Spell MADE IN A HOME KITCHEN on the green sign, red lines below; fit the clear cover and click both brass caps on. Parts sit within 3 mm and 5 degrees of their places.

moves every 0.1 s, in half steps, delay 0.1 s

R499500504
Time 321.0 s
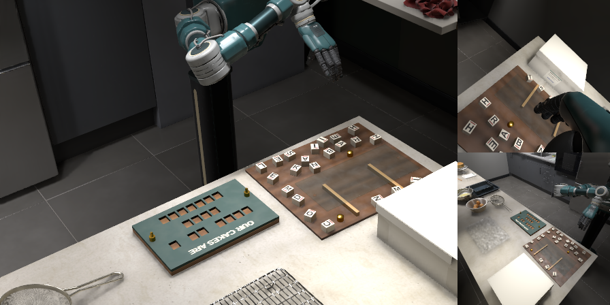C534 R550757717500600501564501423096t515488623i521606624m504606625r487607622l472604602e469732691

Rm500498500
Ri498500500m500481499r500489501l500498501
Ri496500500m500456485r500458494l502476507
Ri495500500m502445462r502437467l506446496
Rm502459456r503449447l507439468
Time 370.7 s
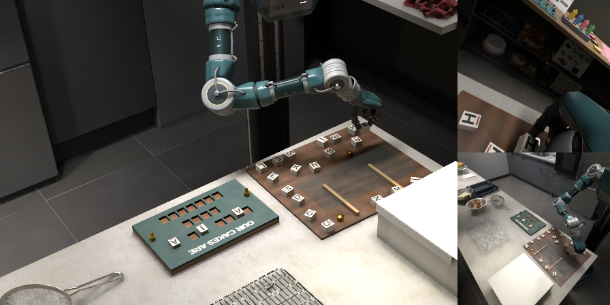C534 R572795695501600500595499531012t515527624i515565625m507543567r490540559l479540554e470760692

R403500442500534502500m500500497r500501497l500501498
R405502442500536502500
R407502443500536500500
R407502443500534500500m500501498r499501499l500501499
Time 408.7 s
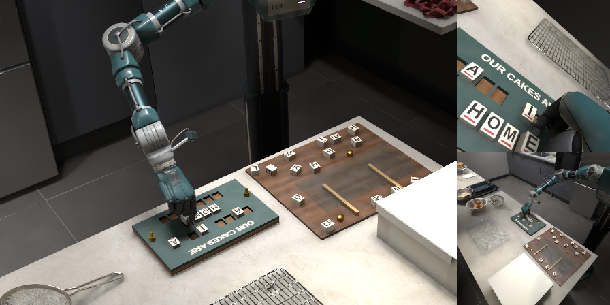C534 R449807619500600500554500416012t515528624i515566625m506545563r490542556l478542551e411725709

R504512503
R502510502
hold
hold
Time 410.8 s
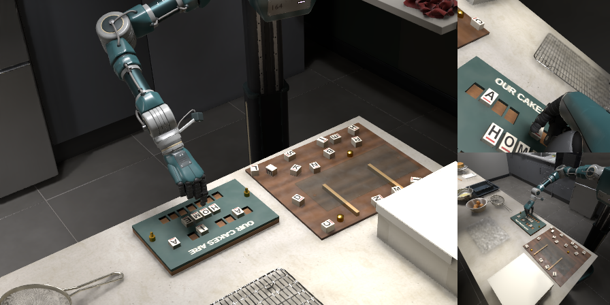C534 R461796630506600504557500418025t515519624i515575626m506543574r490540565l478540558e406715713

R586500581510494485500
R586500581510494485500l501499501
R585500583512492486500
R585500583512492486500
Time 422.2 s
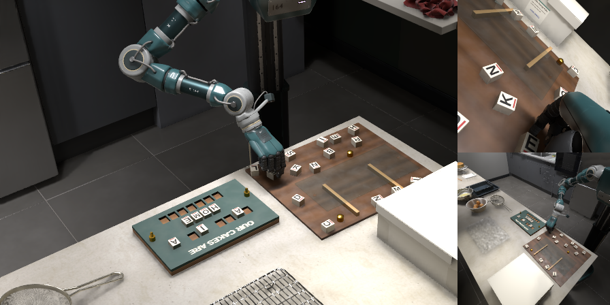C534 R508811669500600500567500426017t515524624i515569626m507543574r490540566l479539560e418745720

R502498502t500504500i500495500
R502494502t500505500i500494500
R502490502t500503499i500496499
R502480502t500508497i501492497m500500498r500501498l500501498
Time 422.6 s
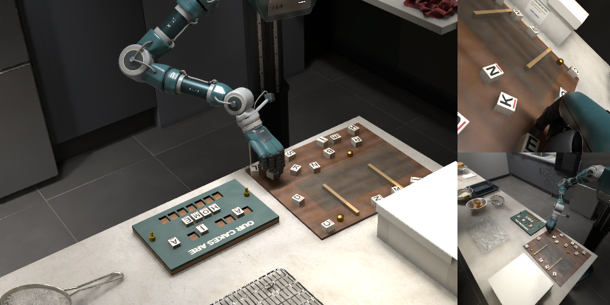C534 R508810669500600500567500426013t515526625i515566626m507543574r490540566l479539560e418745720

R498466502t501513496i502487496m500500497r500500497l501500497
R490444497m500500497l501501497
R477430489m500500497r500500497l501501497
R450444471500502500500m500500497r500500497
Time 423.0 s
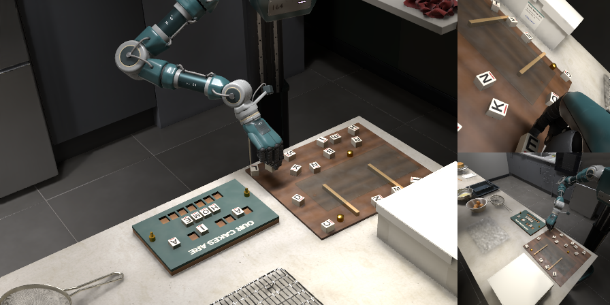C534 R505800667500600499567500426012t515527624i515565625m507544571r490540563l479540556e414738718

R425468457502506500500m500500497r500500497l500500498
R410488447502508500500t501513497m500500497r500500497l500500498
R406494447500506500500
R407498445500506500500m500500497r500501497l500501498
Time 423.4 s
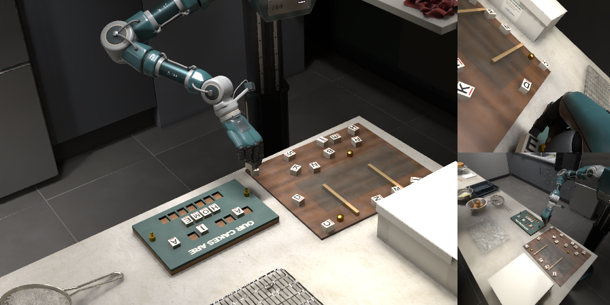C534 R488796657500600500564500423012t515527624i515565625m507544567r491540559l479540554e406721717

R406498447500506500500
R409500445500508500500m500500497l500501498
R407498445498508500500m500501498r499501499
R407498445498508502500
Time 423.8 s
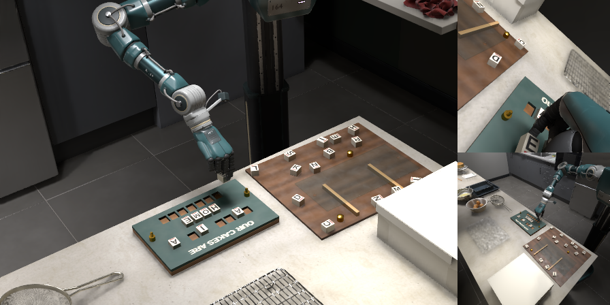C534 R469796646501600500560500420012t515527624i515565625m507544564r490541557l479541551e403709717

R406500447498506502500
R408502447500506500500r500501499
R408502447500506500500
R418510452500506502500
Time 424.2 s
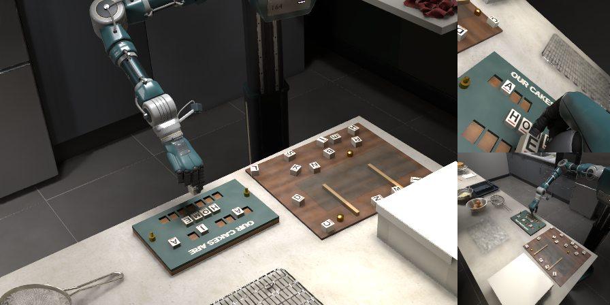C534 R449796634500600500557500418013t515527624i515565625m507545563r490542556l478541551e403707717

R435520461498506502500
R461526476
R483528492
R496518499
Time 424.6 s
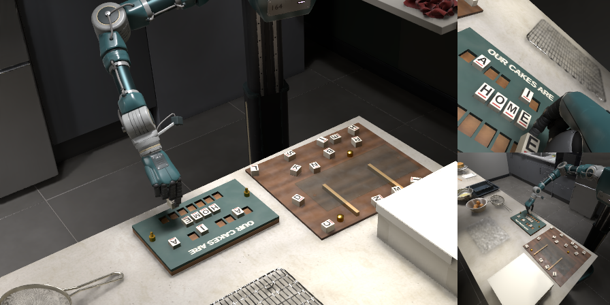C534 R439801628500600500554500416013t515527624i515565625m507545563r490542556l478541551e404712716

hold
hold
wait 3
R504496503
hold
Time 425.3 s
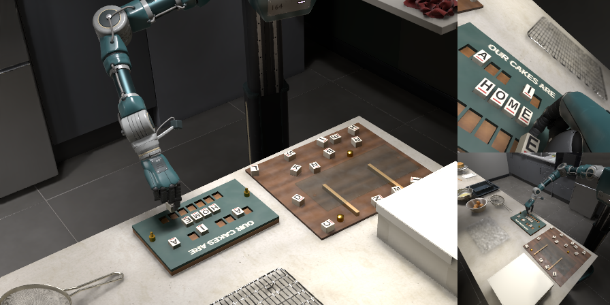C534 R439802628500600499554500416013t515527624i515565625m507545563r490542556l478541551e405713716

hold
hold
R502502502
R502506502
R504510503500502500500
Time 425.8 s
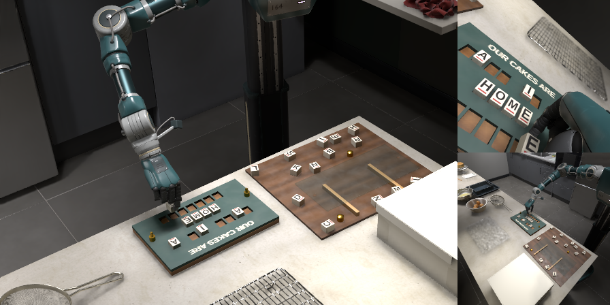C534 R439803628500600499554500416013t515527624i515565625m507545563r490542556l478541551e405714716

R504514503
R504514503
R502514502
R502512502
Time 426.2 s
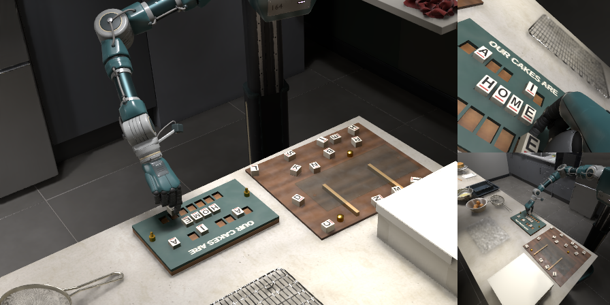C534 R439806628500600499554500416013t515527624i515565625m507545563r490542556l478541551e405716716

R504512503
R504512503
R502510502
hold
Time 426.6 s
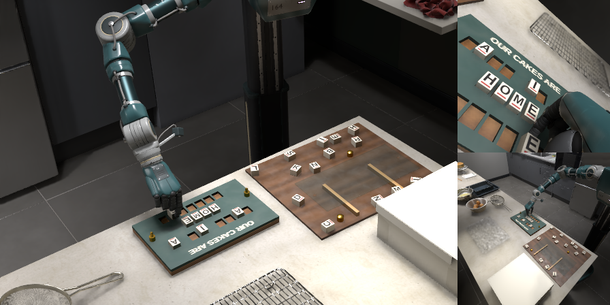C534 R439808628500600499554500416013t515527624i515565625m507545563r490542556l478541551e406719716

R501502504
hold
hold
Rt500509498i501490497
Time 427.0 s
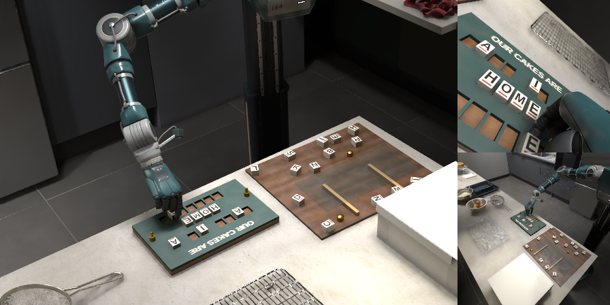C534 R439809628500600499554500416012t515528624i515565625m507545563r490542556l478541551e406719716

R501496504t500503499i500497499
Rt500499500i500501500
R502494502t500498500
R504494503t500498500i500501500
R504494503t500497500i500502500
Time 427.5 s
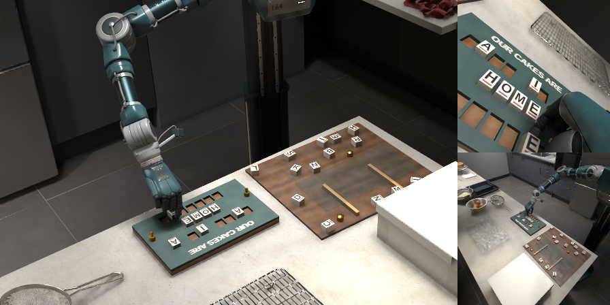C534 R439808628500600499554500416015t515526624i515568626m507545563r490542556l478541551e406718716

R504494503t500495500i500506500m500500502r500499501l500499501
R502492502t500494500i500506500m500499506r500497503l501498503
R504484503m499498507r500499506l500498505
R505472505500498500500m499499507r500499505
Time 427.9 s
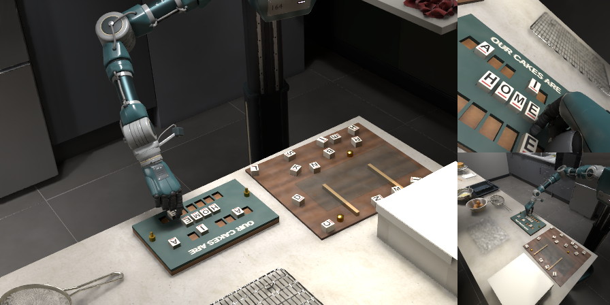C534 R439807628500600499554500416023t515521624i515573626m507544567r490540558l479540553e406717716

R517448510500490500500m499500505
R532432519500480500500r500500502l501500502
R558442530500464500500r500500502
R579468541500450500500m500501501r500500502l501500502
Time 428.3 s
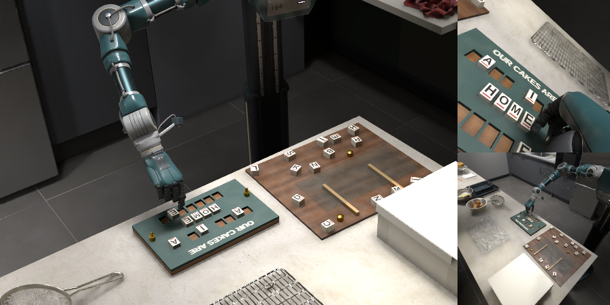C534 R443797630500600499562500421025t515519624i515575626m506543573r490540563l479539557e404710717

R591488545500442500500r500500502l500500502
R593494545500440500500r500500502e512532488
R592498547500440500500m500500501
R590498547500440500500
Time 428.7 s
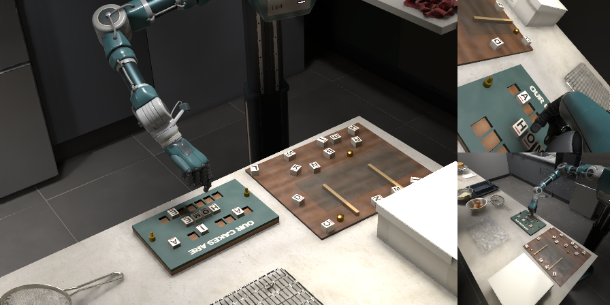C534 R461794639500600499588500452025t515519624i515575626m506544574r490540565l479539559e406715715

R590498547500440500500
R590498547500442500500
R590500547500442500500
R590500547502442500500
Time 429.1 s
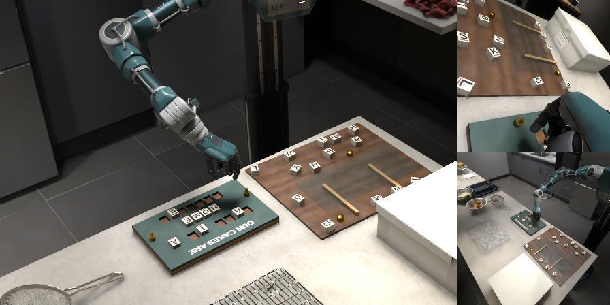C534 R479795648500600499600500492025t515519624i515575626m506543574r490540566l479539559e411725710

R591498545502440500500
R591498545500440500500
R590498547500442500500
R590498547500442500500
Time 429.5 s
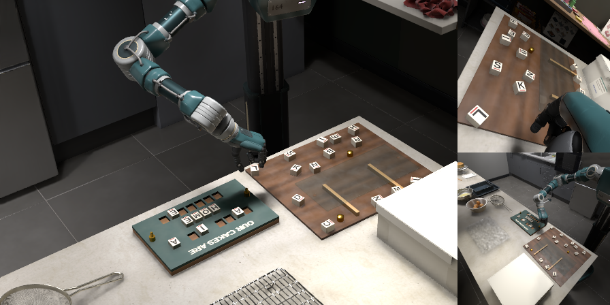C534 R498795656500600500594500534025t515519624i515575626m506543574r490540566l479539559e422736702

R590500547500442502500e571534451
R589506545500442502500
R583516542500446500500
R571526538500452500500
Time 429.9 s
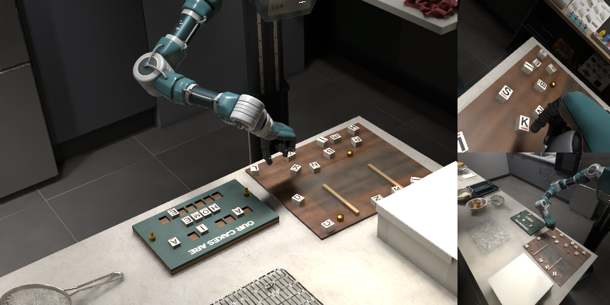C534 R516795665500600500573500568025t515519624i515575626m506543574r490540566l479539559e438743692

R550530529500466500500
R530526518500480500500
R513516510
R503506505
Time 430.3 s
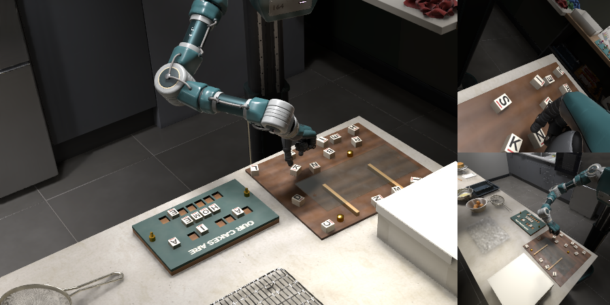C534 R525801670500600500556500583025t515519624i515575626m506543574r490540566l479539559e447747690

hold
R502500502
hold
hold
R499508506
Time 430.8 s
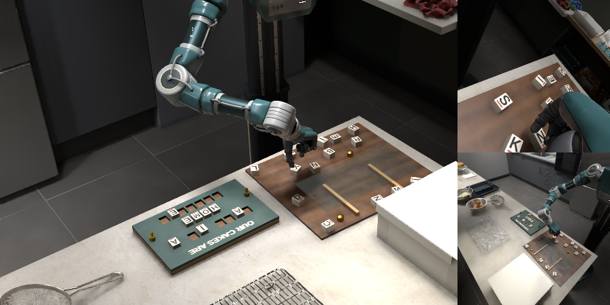C534 R525802670500600500557500582025t515519624i515575626m506543574r490540566l479539559e447747690

R499516510
R496528512
R498534512
R501532508
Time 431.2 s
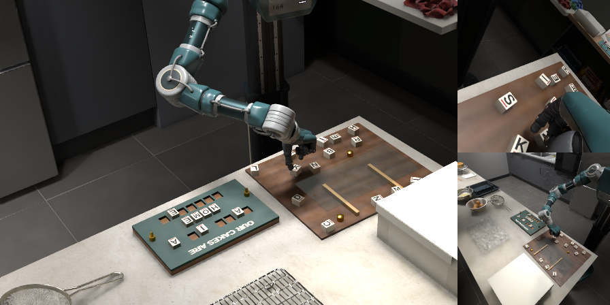C534 R525807671500600500557500582025t515519624i515575626m506543574r490540566l479539559e447749691

R501524504
hold
hold
hold
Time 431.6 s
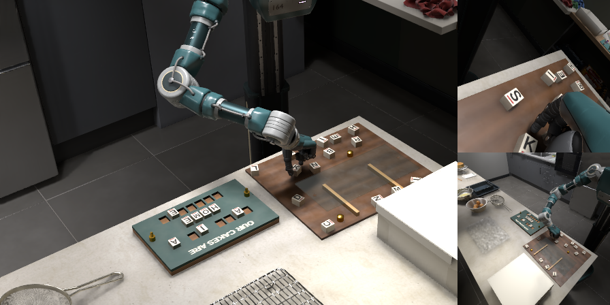C534 R525810672500600500557500582025t515519624i515575626m506543574r490540566l479539559e447750692

hold
hold
R500500502
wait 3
R502500502t500504501i500494500
R502502502
Rt500505500i500494500
R502502502t500506500i500494500
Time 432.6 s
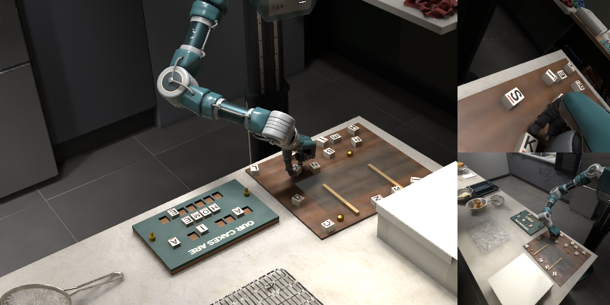C534 R525810672500600500557500582019t515522625i515570626m506543574r490540566l479539559e447750692

Rt500506500i500494500
R502498502i500494500
R502494502t500502499i500496499
R500490502t501507498i501492498m500500498r500500499l500500499
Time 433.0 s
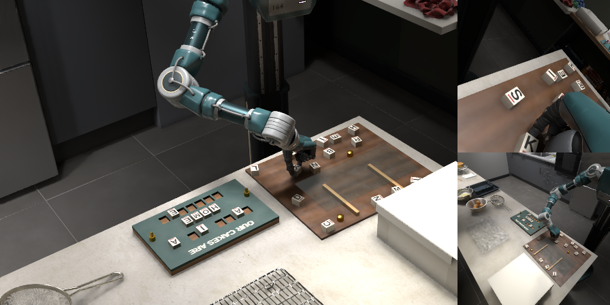C534 R525810672500600500557500582014t515526625i515566626m506543574r490540566l479539559e447750692

R500480502t501513496i502488496m500500497r500500497l501500497
R498466502500502500500t501514496i502487496m500500497
R490446499500512500500t501515496i502486496m500500497r500500497
R477436493500524502500m500500497r500500497l501500498
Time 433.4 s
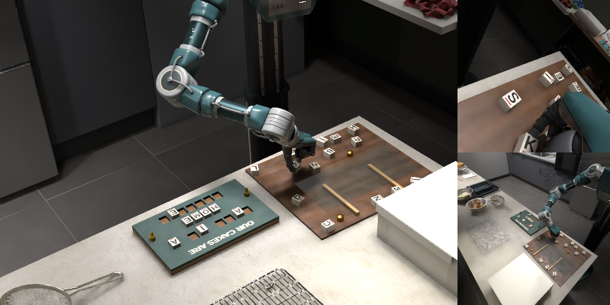C534 R524805671500600500558500582012t515527624i515565626m506544571r490540563l479539557e445748692

R461450487500540500500t501514497m500500497l501500498
R450474481500552500500m500500497r500500497l500500498
R444492478502558500500m500500497r500500497l500500498
R445496476500558500500
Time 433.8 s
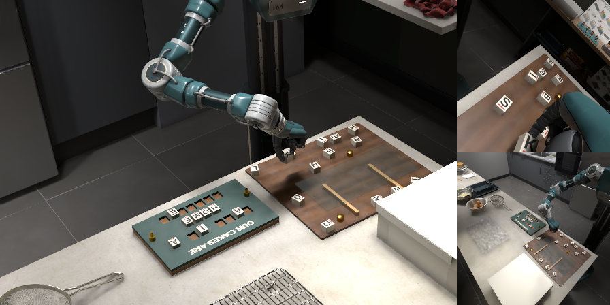C534 R517797668500600500576500565012t515527624i515565626m506544568r490540560l479539555e435744695

R445500476500558500500m500500497r500501498l500501498
R444500478500558500500e436458542
R443500478500558500500
R443498476498558500500m500501498r499501499l500501499
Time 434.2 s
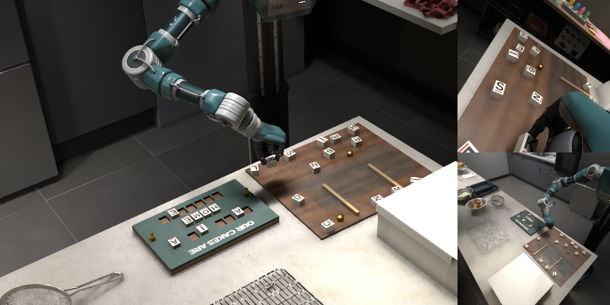C534 R504797662500600501597500524012t515527624i515565626m506544564r491541558l479540552e419735706

R445500476498558498500
R444500478500558498500
R444500478500558500500r500501499l500501499
R445498476500558500500
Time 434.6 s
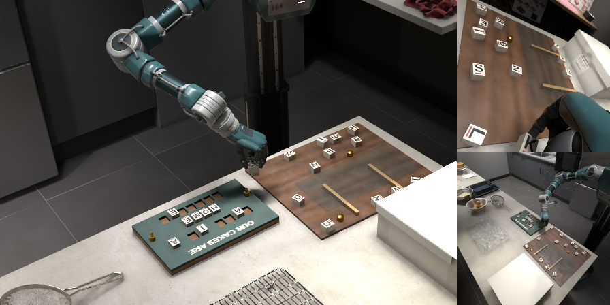C534 R492797657500600500599500483013t515527624i515565626m506545563r490541557l478541551e410725713

R445498476500558500500
R444500478500558500500
R444500478500558500500
R444502478500558500500
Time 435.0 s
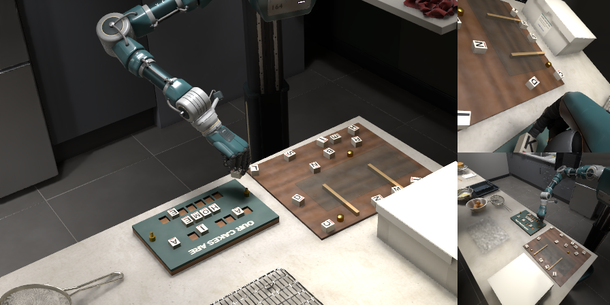C534 R480797652500600500584500445013t515527624i515565626m506545563r490542556l478542551e405715717

R450506479500554500500
R458512482500548500500
R471520488500532500500
R484526496500518500500
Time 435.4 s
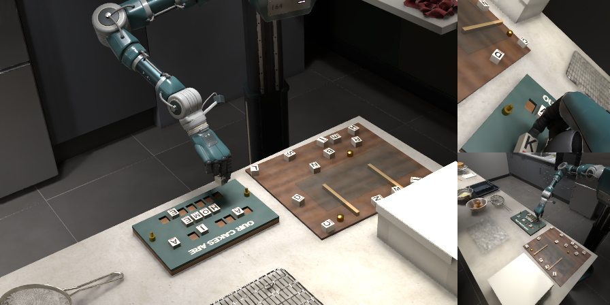C534 R470798647500600500559500419013t515527624i515565626m506545563r490542556l478542551e404713719

R494520501
hold
R502500502500500502500
hold
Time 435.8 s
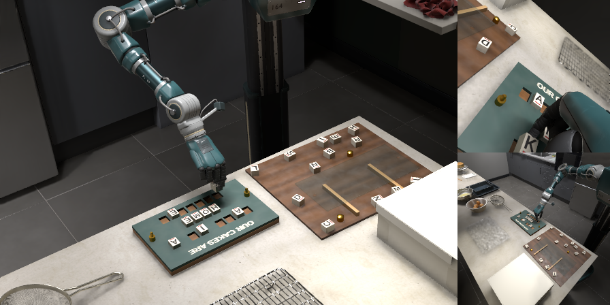C534 R468802647500600500555500417013t515527624i515565626m506545563r490542556l478542551e404715719

hold
R502502502
R502508500500502500500
R502512500
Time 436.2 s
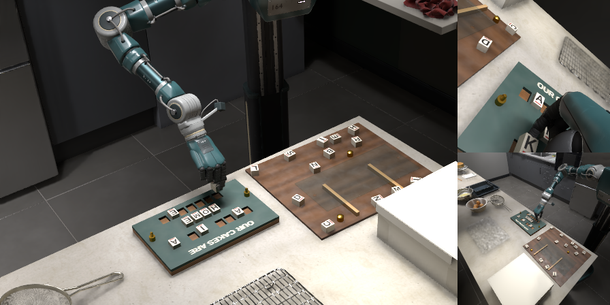C534 R468802647500600500555500416013t515527624i515565626m506545563r490542556l478542551e404716719

R502514500
R500516502
R500514502
R502514502
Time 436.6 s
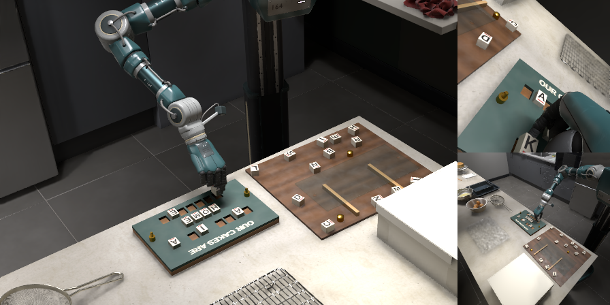C534 R468806646500600500554500416013t515527624i515565626m506545563r490542556l478542551e405719719

R504512503
R502512502
R502510502
hold
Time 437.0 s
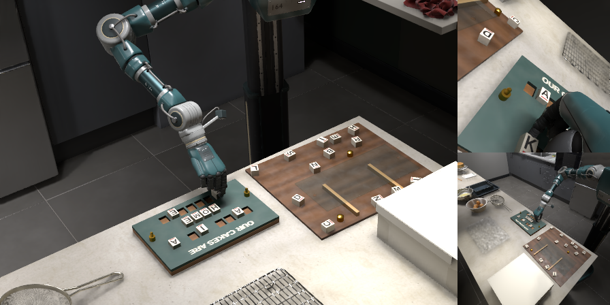C534 R468808646500600500554500416013t515527624i515565626m506545563r490542556l478542551e406721719

hold
hold
Rt501507498i501493498
R501496504t500499500i500499500
Ri500501500
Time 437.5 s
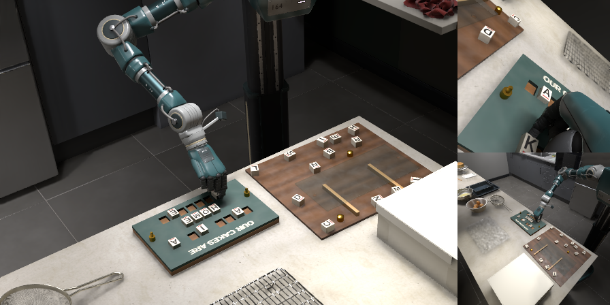C534 R468809646500600500554500416014t515526624i515565626m506545563r490542556l478542551e406722720

R502496502t500499500i500502500
R502496502t500499500i500502500
Rt500497500i500503500
R501496504t500493500i500508500m500499504r500500503l500499503
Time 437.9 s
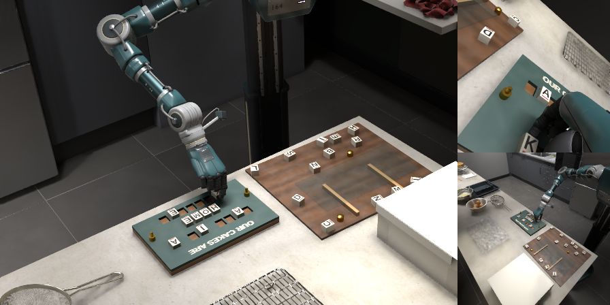C534 R468808646500600500554500416017t515524625i515568626m506545563r490542556l478542551e406721719

R501494504t500495500i500507500m500499506r500499504
R502484502m500500507r500498508l501498506
R506470503m500500506l500499503
R520446503500498500500m500500505
